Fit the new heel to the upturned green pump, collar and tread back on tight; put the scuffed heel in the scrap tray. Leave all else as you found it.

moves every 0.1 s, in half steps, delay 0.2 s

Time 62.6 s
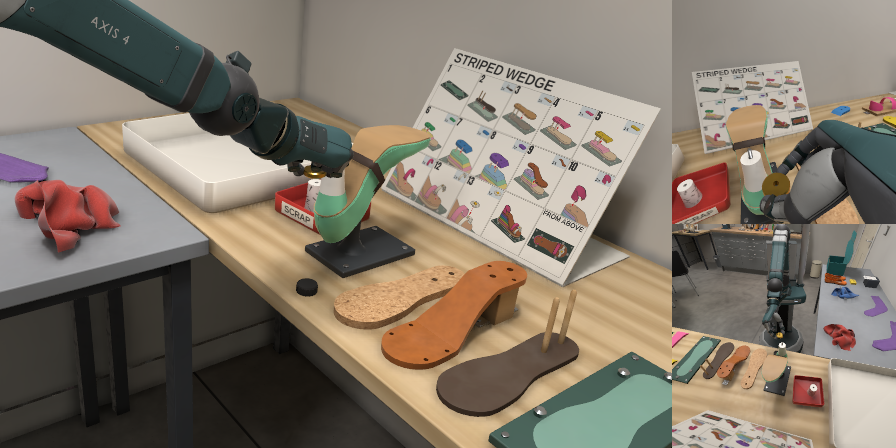C526 R501584473496571570600500506017t515523624i515565625m506544563e419516373

R524492539501498498500
R515522526
R506532511
R502528504
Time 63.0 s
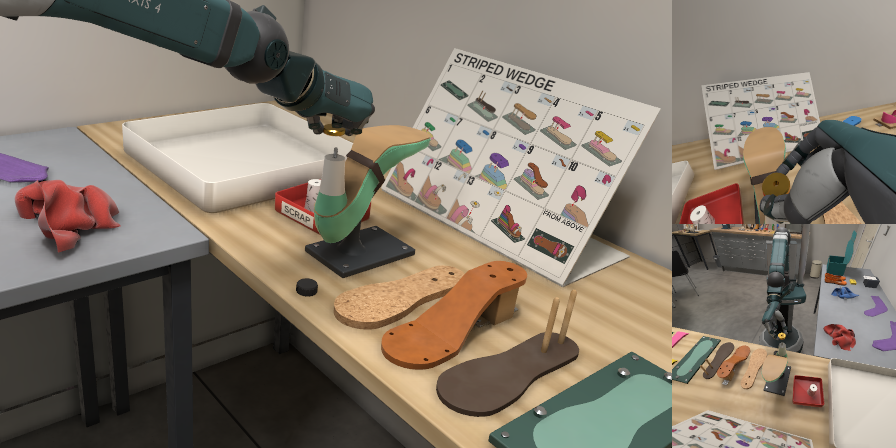C526 R507578482495571570600500507017t515523624i515565625m506544563e423520379

R502518501
R502510504
R499504502
R494500498
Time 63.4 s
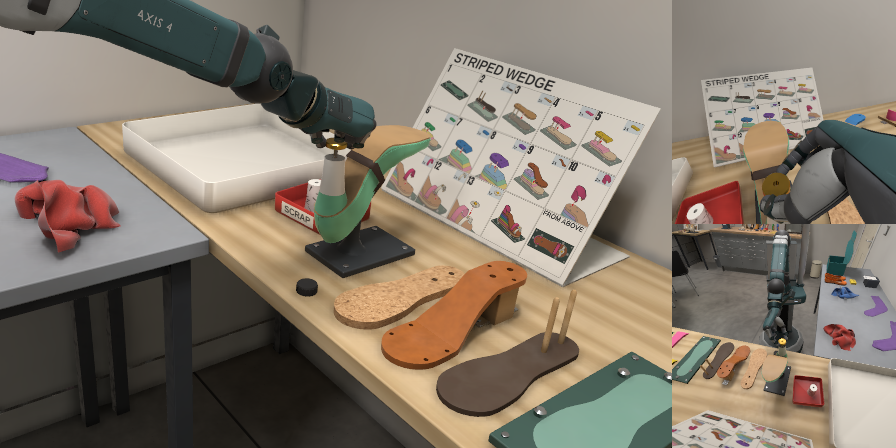C526 R507583483495571570600499508017t515523624i515565625m506544563e424521380

R495500496
R500500494
R504500495
R506498500
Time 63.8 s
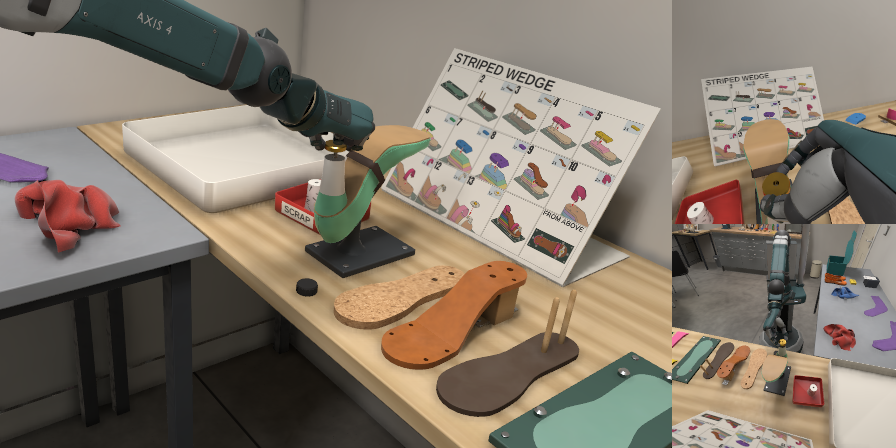C526 R507583483495571571600499508016t515523624i515565626m506544563e424521380

R503500503
R502500504
R499500502
R498502499
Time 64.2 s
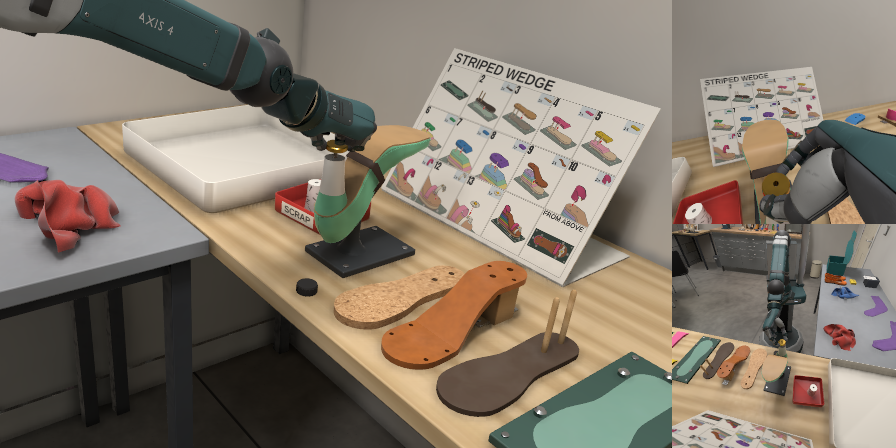C526 R507584483495571570600499507017t515523624i515565625m506544563e425521380

hold
R498500499
hold
hold
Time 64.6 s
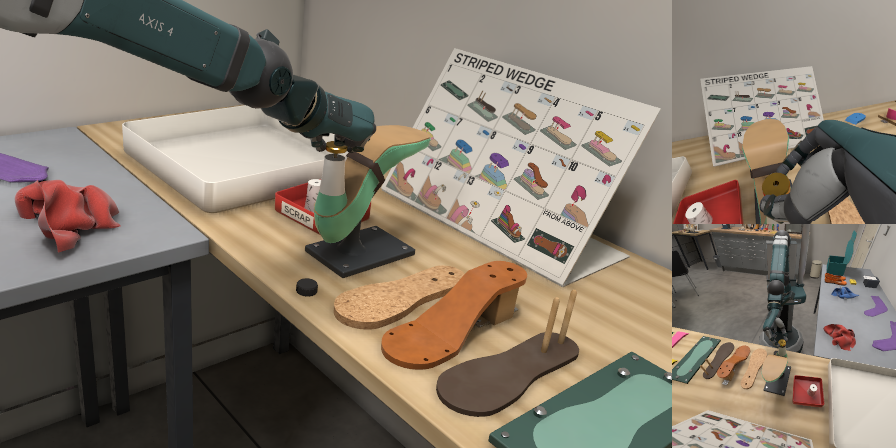C526 R507584483495571571600499507017t515523624i515565625m506544563e424521380

R500506500
R500512500
R500516500
R500514500
hold
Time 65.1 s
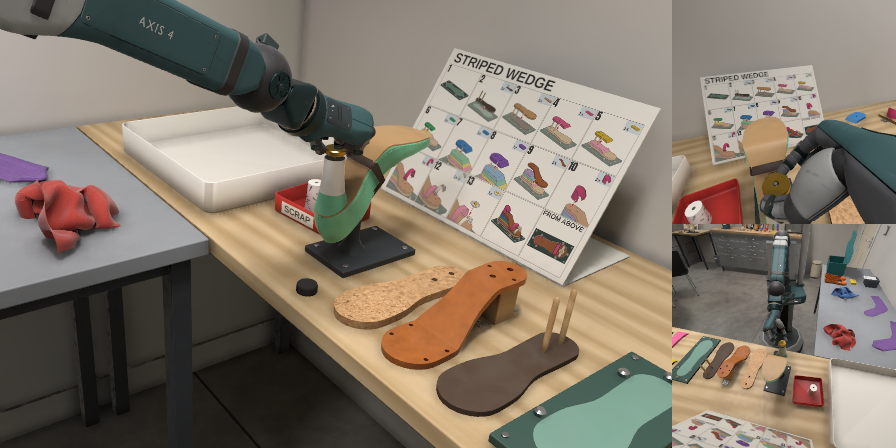C526 R507585483495571571600499507017t515523624i515565625m506544563e425521380

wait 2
R500502500t500507499i501493499
Rt501500500i500499500
Rt500498500i500502500
R500500500t500496500i500504500
Rt499490500i500513499m500500502
R501494498t500486500i501517499m500499506
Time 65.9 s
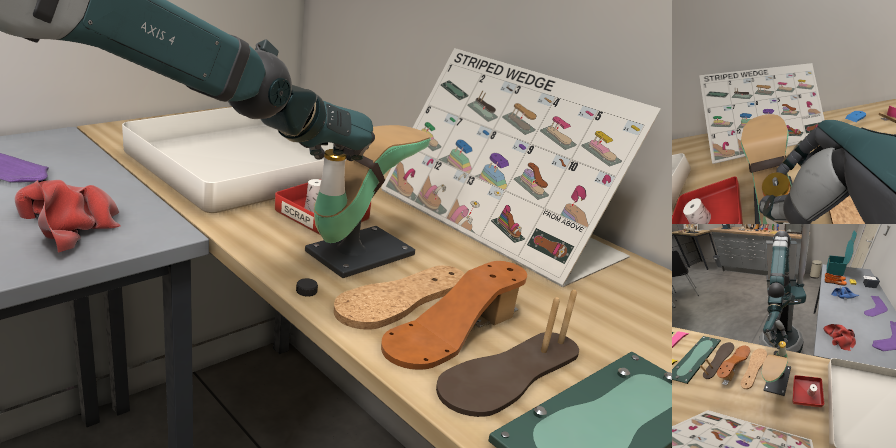C526 R507587483495571571600499507019t516521624i515566626m506544563e425522381

R501482493497500500500t500493500i500512500m500499507
R500474484494498500500i500505500m500499507
R501488469484496500500m500500505
R502510457476490498500m500501504
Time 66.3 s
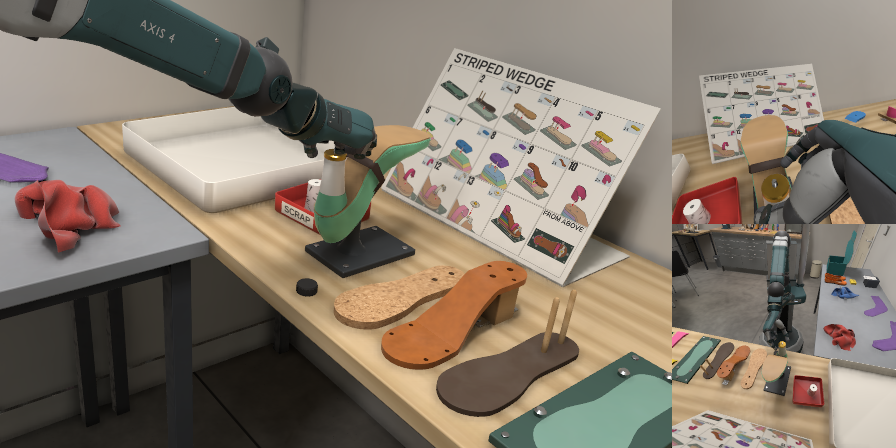C526 R507585483495571570600500508037t515510624i515582625m506543568e425521380

R501530459470486495500
R496542468470482495500
R494544476470480495500
R494542479471478494500
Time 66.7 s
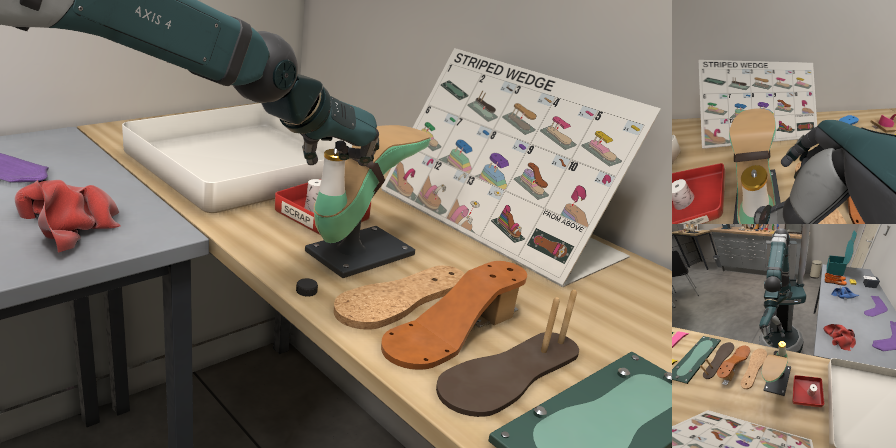C526 R507587475493581558599499514037t515511624i515582625m506544574e424520378

R494538482474476493500
R492536485474476493500
R492536488475474492500
R491536489478474492500
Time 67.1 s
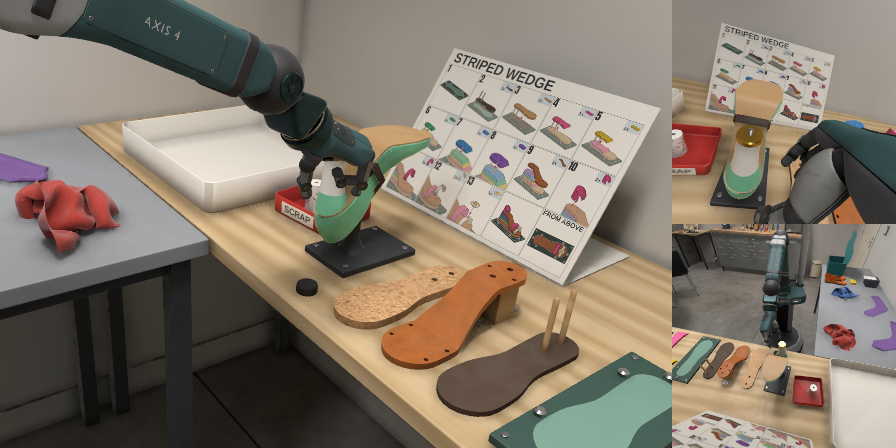C526 R506596469489592539596499529037t515511624i515582625m506544574e426521379

R489536491479474490500
R488536492481472489500
R487540491481472489500
R485542493482472490500
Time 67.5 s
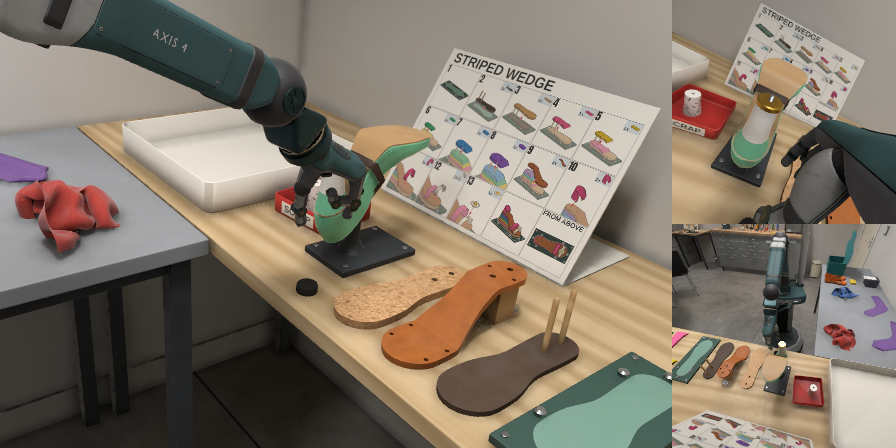C526 R504605466490598519587499549037t515511624i515582625m506544574e428523381

R485544493484472488500
R485546495486474488500
R490544497489480491500
R496536499492486493500
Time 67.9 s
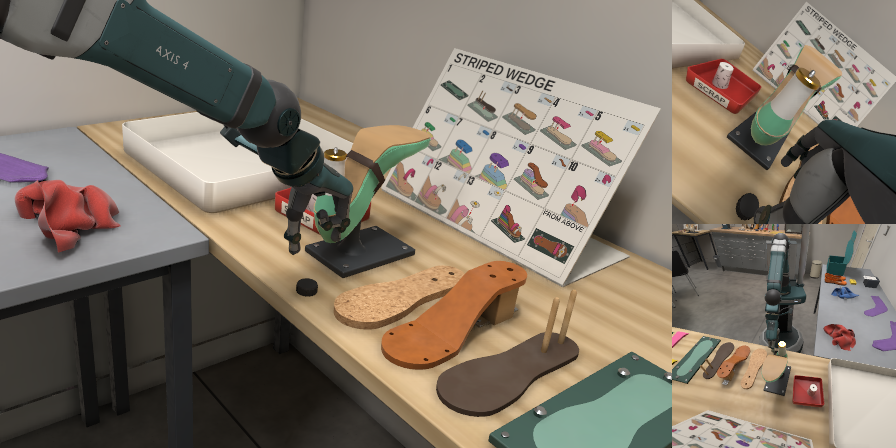C526 R501613464495600506577500564037t515511624i515582625m506544574e428524382

R499520502
R499506502
hold
hold
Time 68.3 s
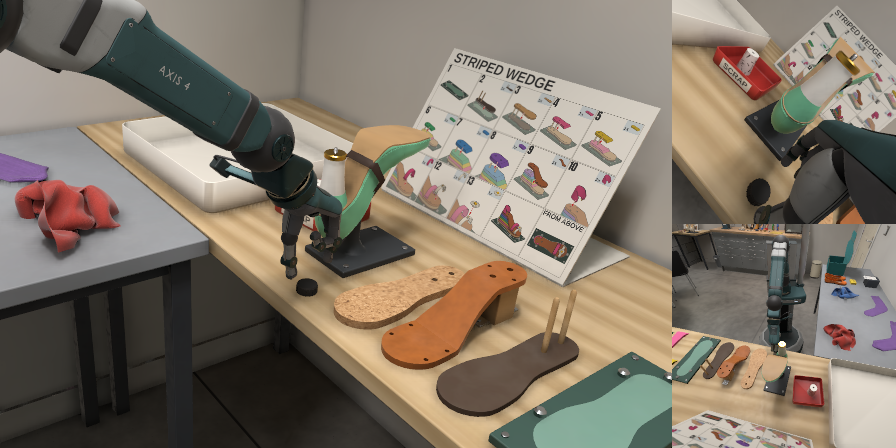C526 R500620464500600500569500572037t515511624i515582625m506544574e429525384

R500514500t500505500i500495500
R500528500
R499534502500498500500i500495500
R499530502t500504500i500495500
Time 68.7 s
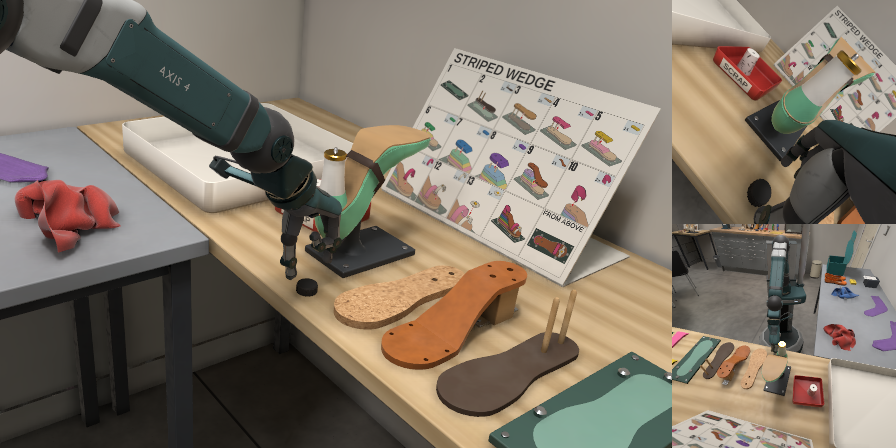C526 R500621464500600500569500572036t515512624i515581625m506544574e430526384

R498522499t500504500i500495500
R500516500i500495500
Rt500504500i500495500
R500502500500500500500t500504500i500495500
